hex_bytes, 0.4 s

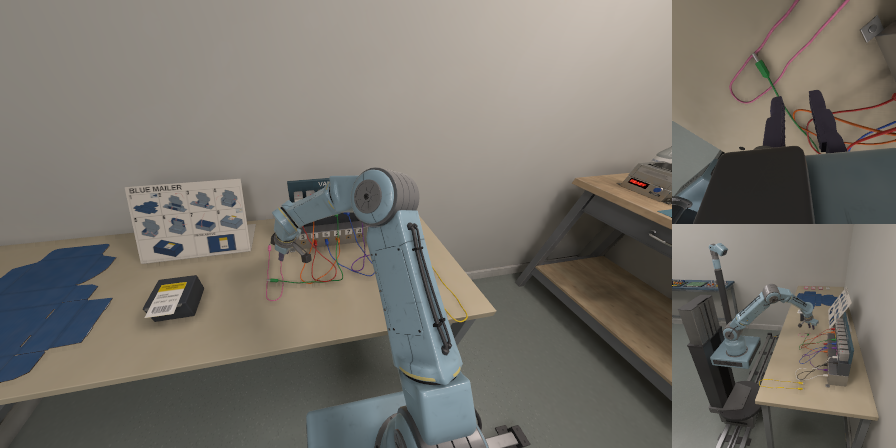R -187 563 547, -27 95 13, 36 -2 93, 26. Base. Camera 671, 0 61 79, 100 0 0

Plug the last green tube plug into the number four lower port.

8205F8A75916789537A4E800800800
